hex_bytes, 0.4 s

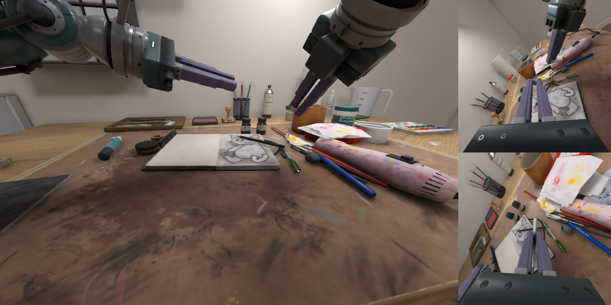R 134 40 306, -5 69 72, 58 60 -55, 7. L -1 -4 315, 89 24 39, 21 56 -81, 8. Head 35 24. Camera 159, 0 41 91, 100 0 0

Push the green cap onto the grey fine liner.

7EB7787397E281EB1CFFFA6A963754703A32A91FFF800800
